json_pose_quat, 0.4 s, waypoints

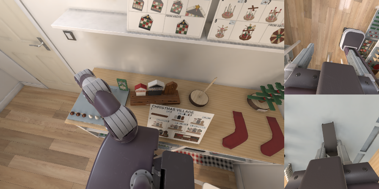R 438 -493 70, -1 -1 -100, 39 -92 1, 31. L 301 453 340, 0 0 -100, 0 -100 0, 94. Base. Head -80 59. Camera -45 -68 962, 9 -51 -86, -98 -17 0
{"right": {"position": [0.438, -0.493, 0.070], "rotation": [0.006, 0.980, 0.198, -0.005], "gripper": 0.031}, "left": {"position": [0.301, 0.453, 0.340], "rotation": [0.000, 1.000, 0.000, -0.001], "gripper": 0.094}, "base": [0.000, 0.000, 0.000], "head": [-1.396, 1.029]}

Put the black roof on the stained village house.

{"right": {"position": [0.376, -0.489, 0.196], "rotation": [0.002, 0.983, 0.185, 0.000], "gripper": 0.027}, "left": {"position": [0.300, 0.454, 0.340]}}
